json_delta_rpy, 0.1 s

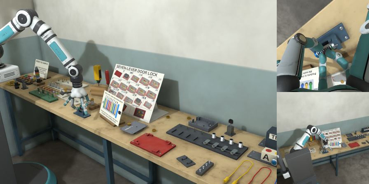R 265 -516 47, 0 0 -100, 99 -17 0, 10, tips 0 -13 133, 113 -37 129, 8 11 132, -8 10 133, -112 -37 130. Base. Camera -876 -1740 750, 77 53 -35, 55 -83 -5

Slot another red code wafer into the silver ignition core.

{}
